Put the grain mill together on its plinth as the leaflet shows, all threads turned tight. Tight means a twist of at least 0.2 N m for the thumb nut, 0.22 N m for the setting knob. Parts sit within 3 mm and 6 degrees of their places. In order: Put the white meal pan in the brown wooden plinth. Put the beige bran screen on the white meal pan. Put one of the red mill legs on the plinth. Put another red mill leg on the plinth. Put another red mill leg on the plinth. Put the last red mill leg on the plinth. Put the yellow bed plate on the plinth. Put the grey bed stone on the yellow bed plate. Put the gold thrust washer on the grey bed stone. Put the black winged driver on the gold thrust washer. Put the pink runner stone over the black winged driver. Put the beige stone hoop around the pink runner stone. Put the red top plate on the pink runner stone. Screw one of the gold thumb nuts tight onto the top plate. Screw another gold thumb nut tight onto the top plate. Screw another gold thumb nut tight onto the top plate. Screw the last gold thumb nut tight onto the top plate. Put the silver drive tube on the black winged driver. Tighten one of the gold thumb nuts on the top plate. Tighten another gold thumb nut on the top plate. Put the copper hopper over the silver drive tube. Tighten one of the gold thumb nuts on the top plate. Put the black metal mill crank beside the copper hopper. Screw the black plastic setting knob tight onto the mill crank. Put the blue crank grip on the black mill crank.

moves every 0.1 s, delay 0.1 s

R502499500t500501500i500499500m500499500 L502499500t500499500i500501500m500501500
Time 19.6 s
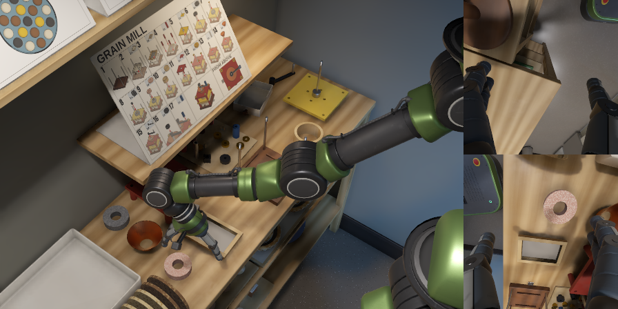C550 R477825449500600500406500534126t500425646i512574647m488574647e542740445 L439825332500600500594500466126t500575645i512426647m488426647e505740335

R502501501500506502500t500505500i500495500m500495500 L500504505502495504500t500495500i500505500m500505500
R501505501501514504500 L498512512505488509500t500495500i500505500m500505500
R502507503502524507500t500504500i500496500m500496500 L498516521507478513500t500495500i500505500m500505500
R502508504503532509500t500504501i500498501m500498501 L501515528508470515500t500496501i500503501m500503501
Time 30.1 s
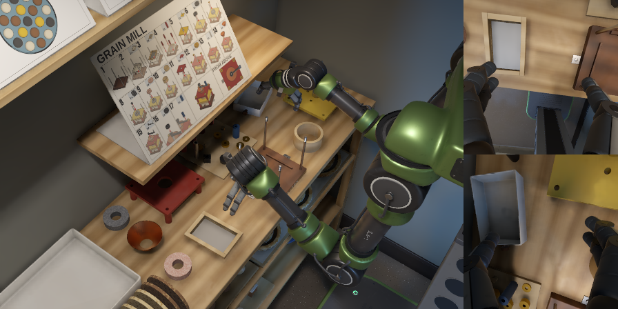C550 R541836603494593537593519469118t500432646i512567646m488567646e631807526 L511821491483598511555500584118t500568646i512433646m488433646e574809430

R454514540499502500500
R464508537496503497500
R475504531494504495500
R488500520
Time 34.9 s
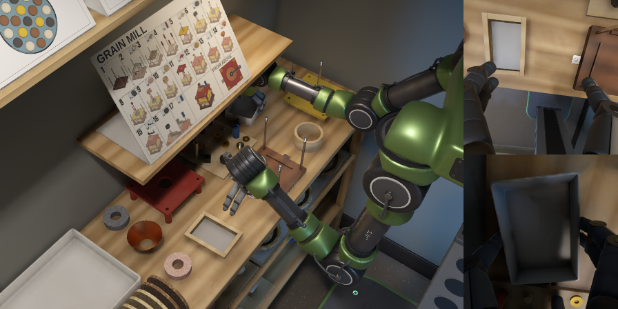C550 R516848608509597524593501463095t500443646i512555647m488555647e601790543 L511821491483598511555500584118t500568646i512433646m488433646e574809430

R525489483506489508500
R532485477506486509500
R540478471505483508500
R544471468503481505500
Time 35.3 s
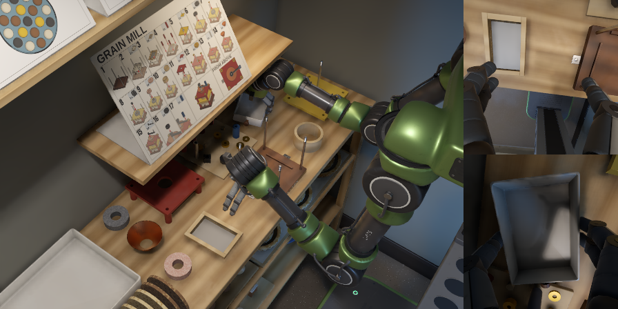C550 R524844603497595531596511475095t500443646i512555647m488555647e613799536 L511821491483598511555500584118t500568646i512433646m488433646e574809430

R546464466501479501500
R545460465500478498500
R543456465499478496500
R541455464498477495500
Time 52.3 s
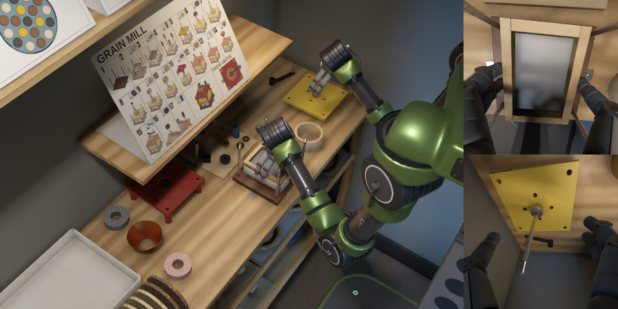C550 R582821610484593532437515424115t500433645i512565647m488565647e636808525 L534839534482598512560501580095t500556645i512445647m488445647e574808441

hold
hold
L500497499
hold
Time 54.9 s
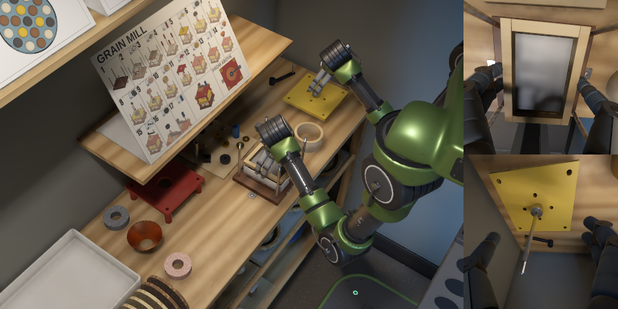C550 R582821610484593532437515424115t500433645i512565647m488565647e636808525 L534838534484598511560501580095t500556645i512445647m488445647e574807442

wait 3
L500499499
L499500499
L499502499
L499504499
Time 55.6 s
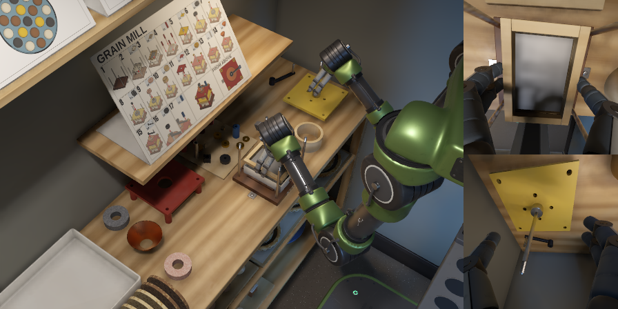C550 R582821610484593532437515424115t500433645i512565647m488565647e636808525 L534837534484598510560501580095t500556645i512445647m488445647e573807442

L500505499
L500506499
L501506499
L501506499
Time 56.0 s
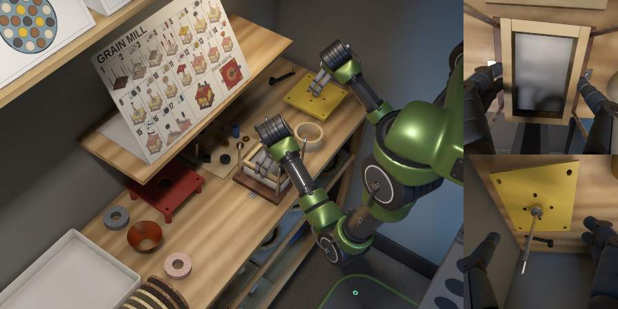C550 R582821610484593532437515424115t500433645i512565647m488565647e636808525 L534839534484598510560501580095t500556645i512445647m488445647e574807442

L501504499
hold
L500499499
hold
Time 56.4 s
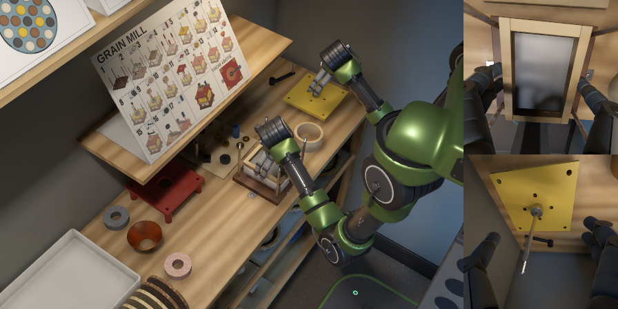C550 R582820610484593532437515424115t500433645i512565647m488565647e636808525 L534840534484598511560501580095t500556645i512445647m488445647e574807442

hold
hold
hold
hold
L501500499
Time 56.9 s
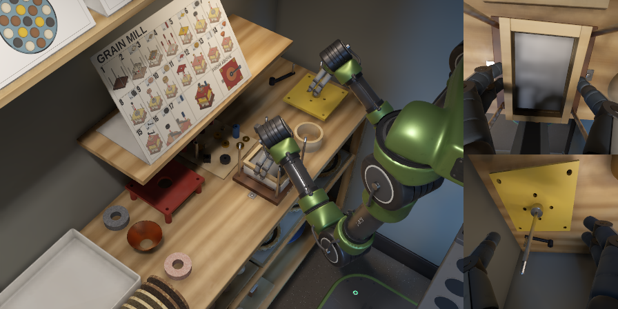C550 R582821610484593532437515424115t500433645i512565647m488565647e636808525 L533839534484598511560501580095t500556645i512445647m488445647e574807442

L501502499499500499500
L501504499
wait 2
L501503499
hold
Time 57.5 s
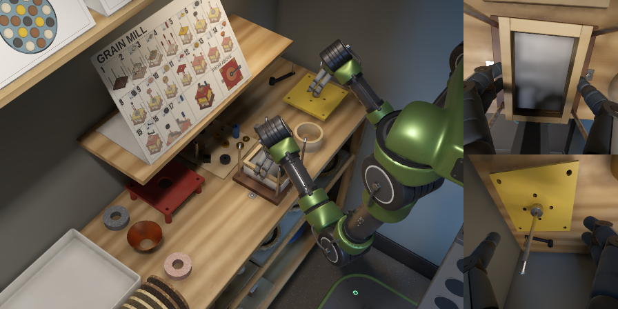C550 R582821610484593532437515424115t500433645i512565647m488565647e636808525 L534840534485598510560501580095t500556645i512445647m488445647e573807442

hold
L501497499
L501492499
L501492499
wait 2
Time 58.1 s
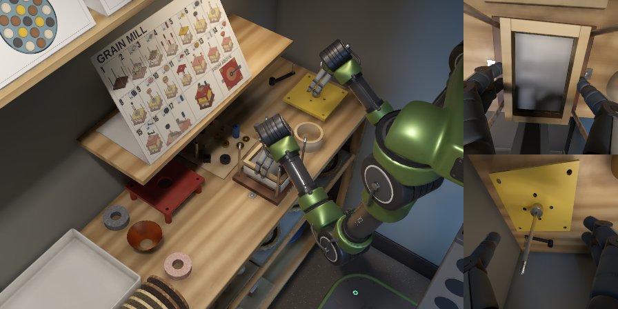C550 R582821610484593532437515424115t500433645i512565647m488565647e636808525 L534838534485598510560501580095t500556645i512445647m488445647e573807442

hold
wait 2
L500498499
L500497498
L500498498501500500500
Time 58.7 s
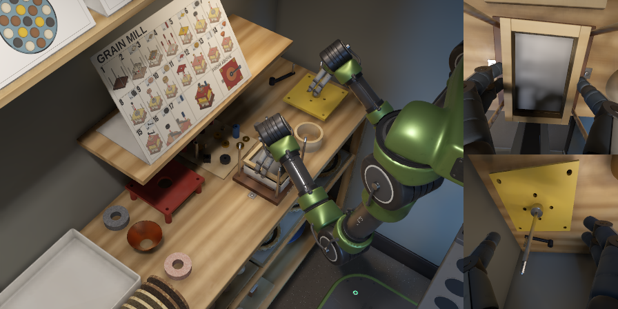C550 R582821610484593532437515424115t500433645i512565647m488565647e636808525 L534838534485598510560501580095t500556645i512445647m488445647e573807443

L500501498
L500504499
L501506499
L501507499
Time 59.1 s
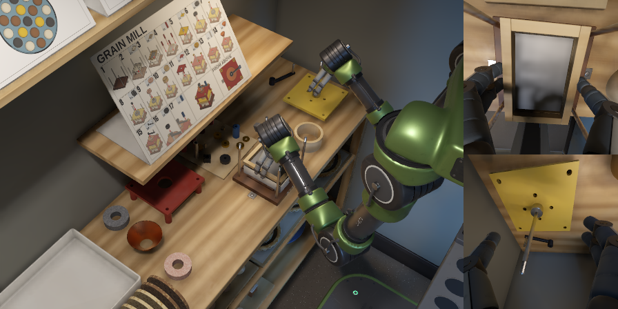C550 R582821610484593532437515424115t500433645i512565647m488565647e636808525 L534838533485598510560501580095t500556645i512445647m488445647e573807442

L501506499
hold
L500499499
hold
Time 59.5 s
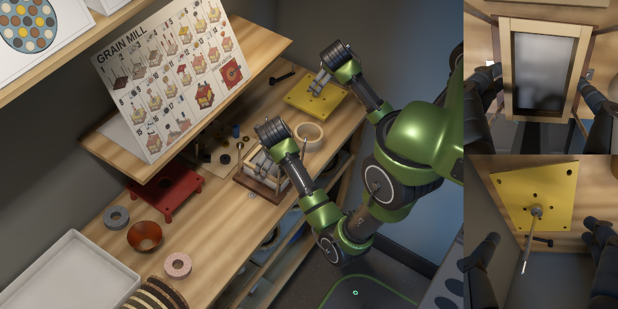C550 R582820610484593532437515424115t500433645i512565647m488565647e636808525 L534840533485598510560501580095t500556645i512445647m488445647e574807442

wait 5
L501501499500500499500
L501503499
hold
L501503498
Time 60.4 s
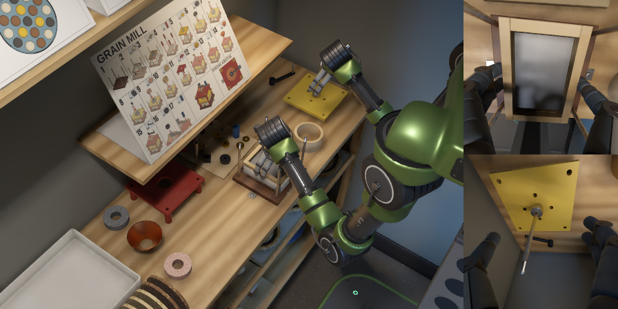C550 R582821610484593532437515424115t500433645i512565647m488565647e636808525 L534840534485598510560501580095t500556645i512445647m488445647e573807442

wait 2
L501497499
L501492498
L501492499
L501493499
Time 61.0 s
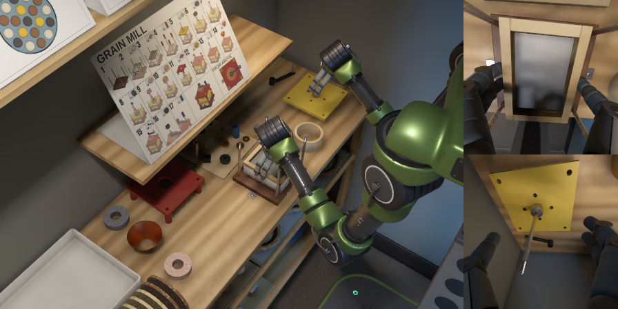C550 R582821610484593532437515424115t500433645i512565647m488565647e636808525 L534839533486598510560501580095t500556645i512445647m488445647e573807442

hold
hold
hold
hold
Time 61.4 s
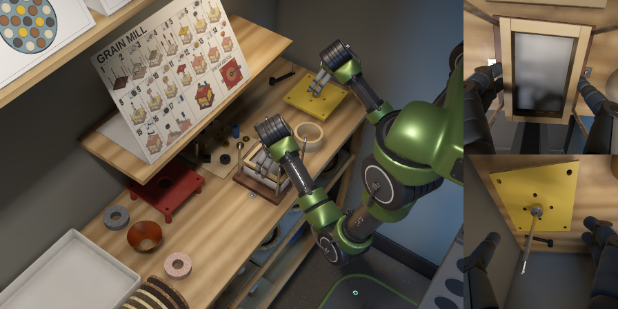C550 R582821610484593532437515424115t500433645i512565647m488565647e636808525 L534838533486598510560500580095t500556645i512445647m488445647e573807442

hold
L501498501499500499500
hold
L501501501
L500504500
L500506500
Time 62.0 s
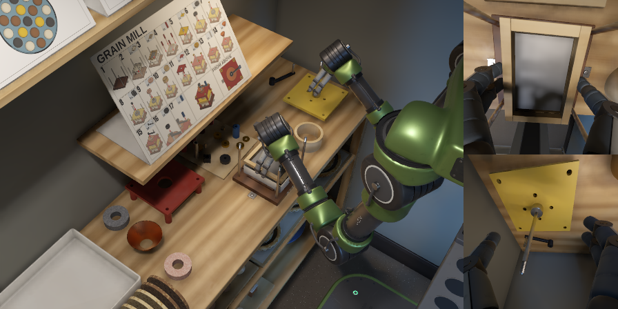C550 R582821610484593532437515424115t500433645i512565647m488565647e636808525 L534838534487599509560501580095t500556645i512445647m488445647e573807443

L500506499
L501506499
L501506498
L500499499
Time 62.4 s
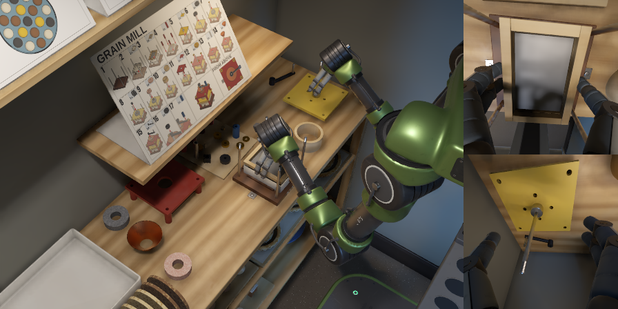C550 R582820610484593532437515424115t500433645i512565647m488565647e636808525 L534839534487599510560500580095t500556645i512445647m488445647e573807443

hold
L500499499
hold
hold
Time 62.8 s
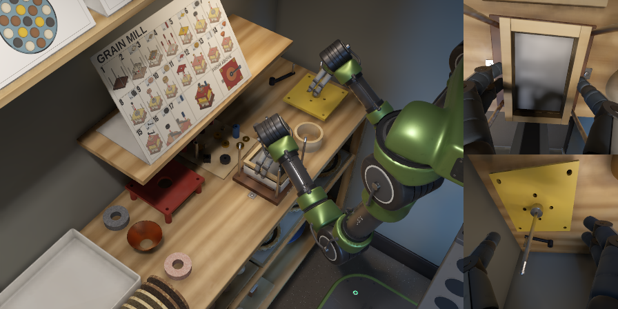C550 R582821610484593532437515424115t500433645i512565647m488565647e636808525 L534839534487599509560500580095t500556645i512445647m488445647e573807443

hold
L501501498
L501503498
L501506498
L501506498
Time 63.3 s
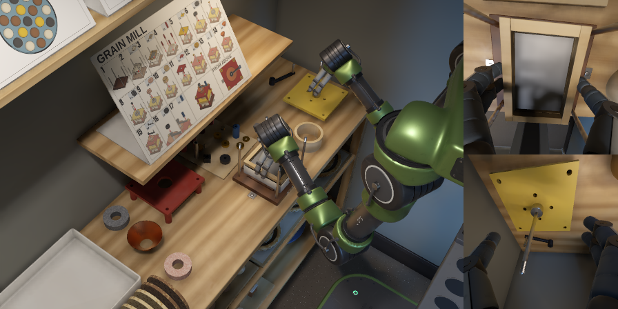C550 R582821610484593532437515424115t500433645i512565647m488565647e636808525 L534839534487599509560500580095t500556645i512445647m488445647e573807443

L500499499500500500500
hold
Lt500481501i500514500
hold
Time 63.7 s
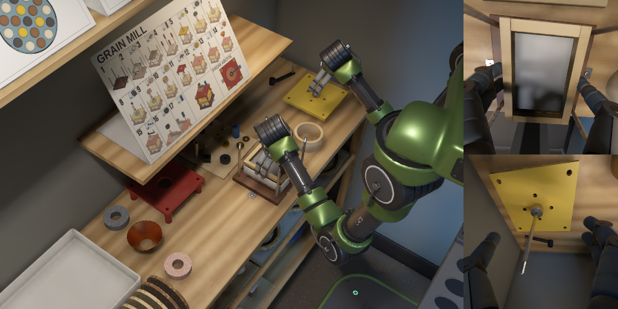C550 R582821610484593532437515424115t500433645i512565647m488565647e636808525 L534839534487599510560500580095t500556645i512445647m488445647e573807443

hold
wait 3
L501499498499500500500
L501500497
L501502498
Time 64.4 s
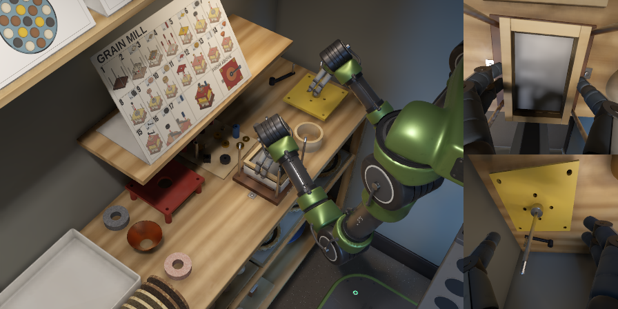C550 R582821610484593532437515424115t500433645i512565647m488565647e636808525 L534839534487599509560501580095t500556645i512445646m488445647e573807443

L500504498
hold
L500502499
hold
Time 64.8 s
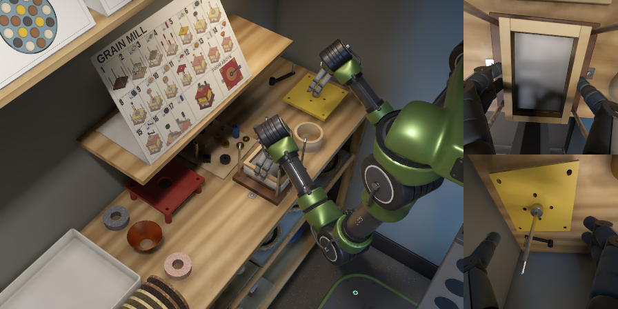C550 R582821610484593532437515424115t500433645i512565647m488565647e636808525 L534840533487599508560501580095t500556646i512444646m488445647e573807443

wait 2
Lt500487501i500510501m500510501
Lt500496500i500503500m500503500
Lt500501500i500499500m500499500
Lt500502500i500498500m500498500
Lt500503500i500497500m500497500
Lt500504500i500496500m500496500
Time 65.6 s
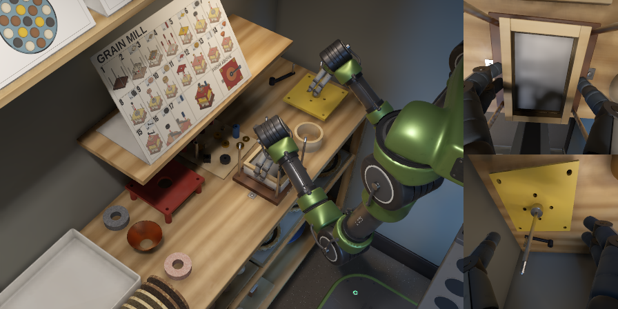C550 R582821610484593532437515424115t500433645i512565647m488565647e636808525 L534840534487599509560501580098t500558645i512443646m488443646e573807443

Lt500505500i500495500m500495500
hold
Li500498500m500498500
hold
hold
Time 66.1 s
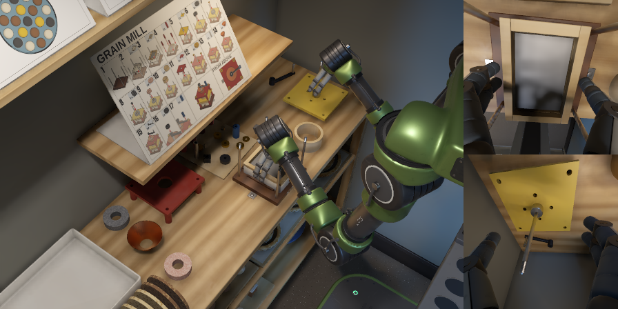C550 R582821610484593532437515424115t500433645i512565647m488565647e636808525 L534840534487599509560501580109t500564645i512437646m488438647e573807443

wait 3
L501485499501500501500
L501468500t500495500i500505500m500504500
L500449500503501502500t500488500i500513500m500512500
L498439499505501503500t500488500m500512500
L492436492505500506500t500488500i500512500m500512500
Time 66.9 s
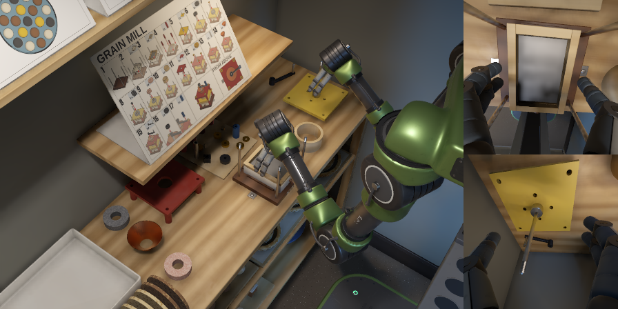C550 R582821610484593532437515424115t500433645i512565647m488565647e636808525 L534832534486598510560501580100t500559645i512443646m488442647e572807444

L484438483504499508500t500488500i500512500m500512500
L474446472502498512500t500488500i500512500m500512500
L466456463500498514500t500488500i500512500m500512500
L459467457497498517500t500488500i500512500m500512500
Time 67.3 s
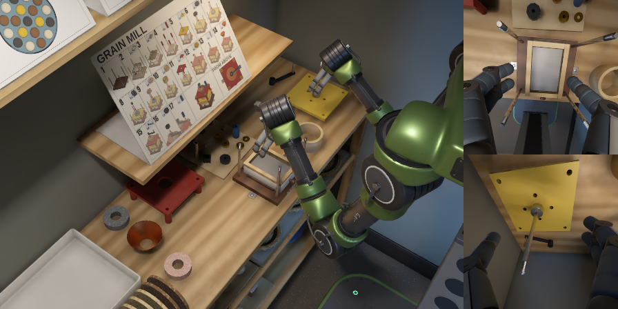C550 R582821610484593532437515424115t500433645i512565647m488565647e636808525 L529811530477596515560502580069t500544645i512458646m488457647e570806447

L455478455494499518500t500488500i500512500m500512500
L452493457489500521500t500488500i500512500m500512500
L450508461483503523500t500497500i500502500m500502500
L451521473477509524500t500492498i500506499m500506499
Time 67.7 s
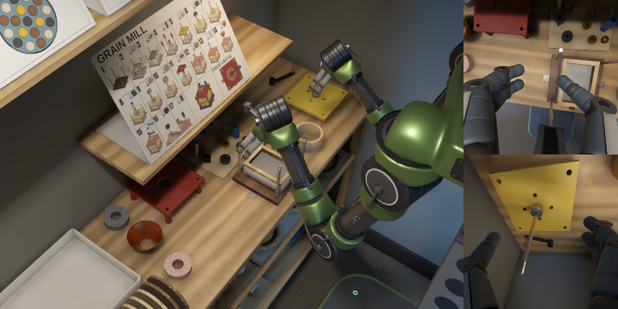C550 R582821610484593532437515424115t500433645i512565647m488565647e636808525 L514803515458590510557518580041t500529646i512471647m488471647e568806445

L453528485472514524500t500499500i500501500m500501500
L457527501469520523500t500493499i500505499m500506499
L461522513468524521500t500500501i500502500m500502500
L465514523468527519500t500496499i500503499m500504499
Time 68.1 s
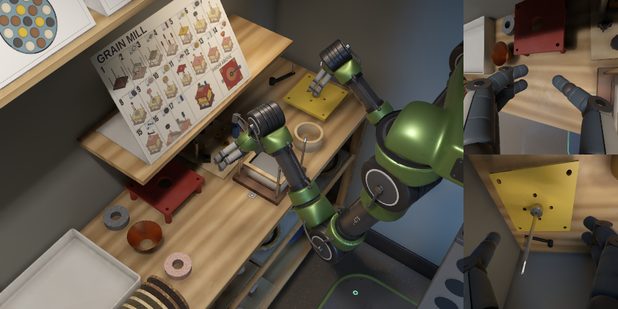C550 R582821610484593532437515424115t500433645i512565647m488565647e636808525 L497810508435576493557554562032t500524645i512475646m488475646e568806445

L470508528469529517500t500502501i500500501m500500501
L474504530470531516500
L478501530472533515500
L480500529474534514500t500501500
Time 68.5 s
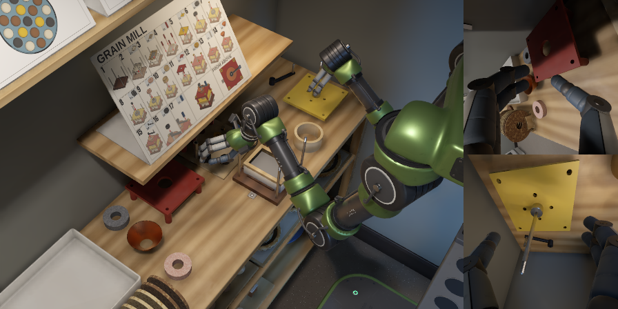C550 R582821610484593532437515424115t500433645i512565647m488565647e636808525 L484814518417556494555583512031t500524646i512476647m488476647e565802454

L482500528475535513500
L483501528475535513500
L485502528476536514500
L486504528476536514500
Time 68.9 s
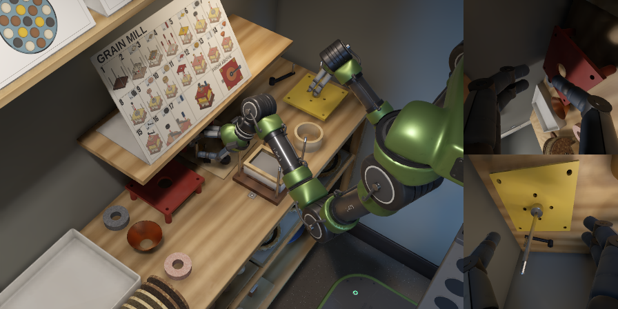C550 R582821610484593532437515424115t500433645i512565647m488565647e636808525 L478813527411544512540587473031t500524645i512476647m488476647e564801456

L487506528477537513500
L488508527477537513500
L489509525477537513500
L491511522477537513500
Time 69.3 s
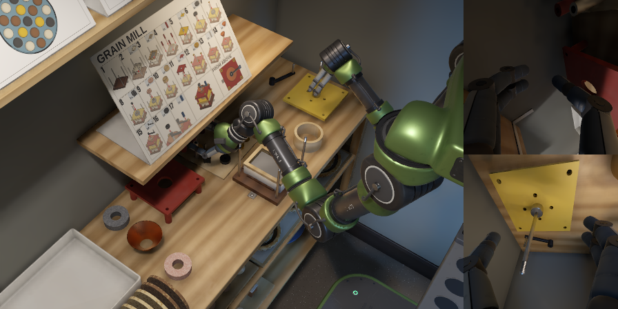C550 R582821610484593532437515424115t500433645i512565647m488565647e636808525 L474815538415538538508579439031t500525645i512476647m488476647e564801456

L493513520477536513500
L494515518477536514500
L495518517476535514500
L495521518474534514500
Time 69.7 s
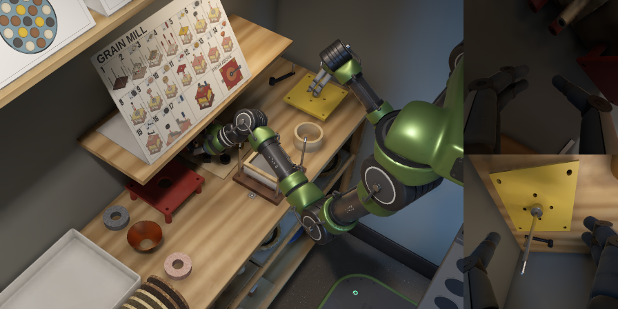C550 R582821610484593532437515424115t500433645i512565647m488565647e636808525 L471820546431539560468558425031t500525645i512476647m488476647e563802455

L494523519471531513500
L491523522468525511500
L490522523466517509500
L491518520469510506500
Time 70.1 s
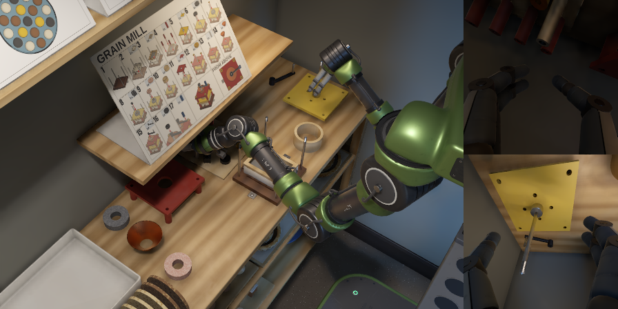C550 R582821610484593532437515424115t500433645i512565647m488565647e636808525 L469827553448552568434526430031t500525645i512476647m488476647e560800457

L493513514475504503500
L496506507484501501500
hold
hold
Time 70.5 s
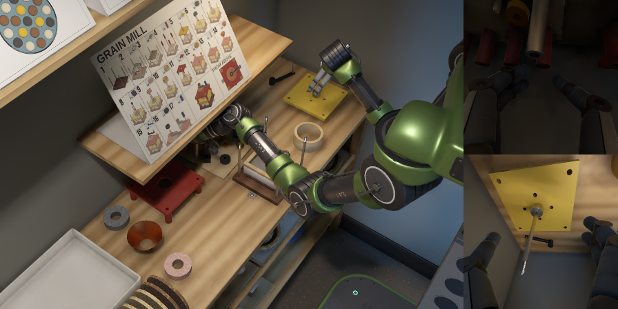C550 R582821610484593532437515424115t500433645i512565647m488565647e636808525 L466833559451569553427500431031t500525645i512476647m488476647e554792469

L500499499
hold
hold
L499507497
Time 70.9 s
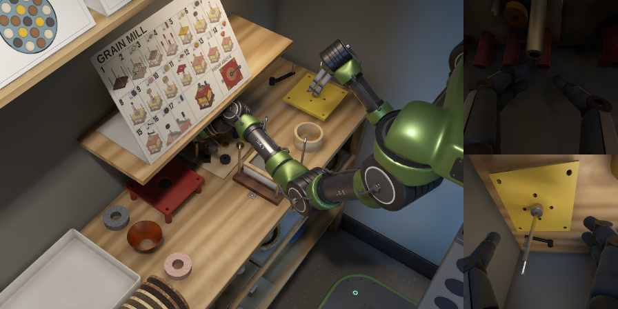C550 R582821610484593532437515424115t500433645i512565647m488565647e636808525 L466833559451570552427499431031t500525645i512476647m488476647e554792469

L498514495501500500500
L498520495
L499519497t500496500i500505500m500505500
L501513498t500495500m500506500
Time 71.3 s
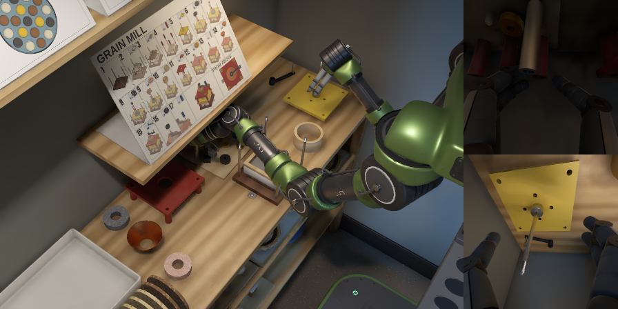C550 R582821610484593532437515424115t500433645i512565647m488565647e636808525 L465838558451570552427500431031t500524645i512476647m488476647e554792469

L501506499t500495500i500506500m500506500
Lt500495500i500506500m500506500
Lt500495500i500506500m500506500
Lt500495500i500506500m500506500
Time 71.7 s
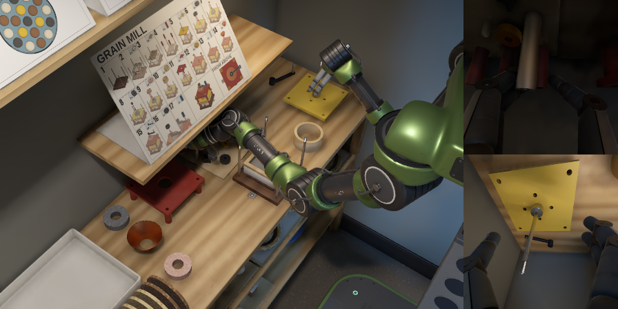C550 R582821610484593532437515424115t500433645i512565647m488565647e636808525 L465841558451569552427500431018t500518645i512483647m488483647e554792469

Lt500501500i500501499m500506499
Lt500498499i500503499m500503499
Lt500494498i500505498m500504498
Lt500490496i500507497m500505497
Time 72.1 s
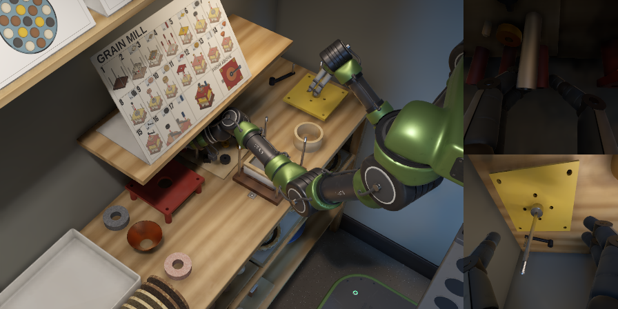C550 R582821610484593532437515424115t500433645i512565647m488565647e636808525 L465841558451569552427500431015t500518646i512484647m488487647e554792469

L500498499t500490496i500508497
L500494499m500506498
L500488499t500492497
L501484499
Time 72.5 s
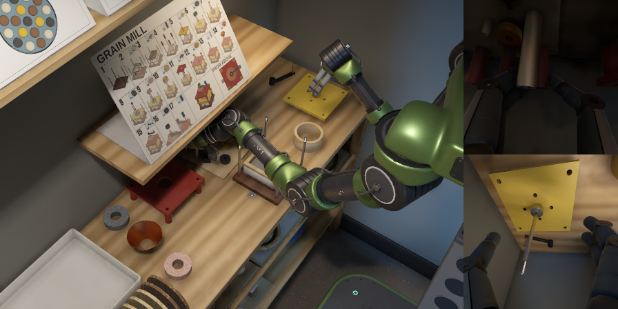C550 R582821610484593532437515424115t500433645i512565647m488565647e636808525 L465840558451569552427500431013t500516645i512485647m488487646e554792469

L501483498501501501500
L503481498504503504500
L508478497507505507500
L516469495510510510500
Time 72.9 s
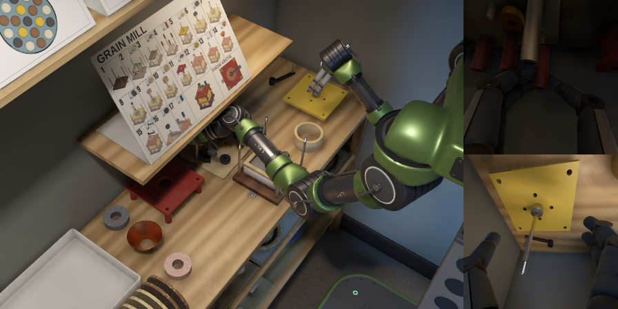C550 R582821610484593532437515424115t500433645i512565647m488565647e636808525 L466834558450567555426500433013t500516645i512485647m488487647e555793468

L525459493511513511500
L535456485508515508500
L543457477504514504500
L547462469499513500500
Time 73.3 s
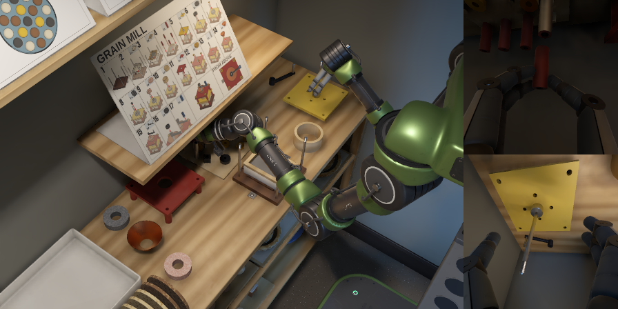C550 R582821610484593532437515424115t500433645i512565647m488565647e636808525 L474822555453556568417498444013t500516645i512485647m488487647e562800457

L549465464495513499500
L548466462494514498500
L547465461493517498500
L544463461493522498500
